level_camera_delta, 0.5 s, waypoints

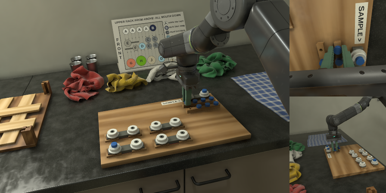R 126 468 809, 0 100 0, -20 0 98, 17. Base. Camera 1375, -4 48 88, 100 8 0

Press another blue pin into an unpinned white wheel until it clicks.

R468465461500500500483 B500500500
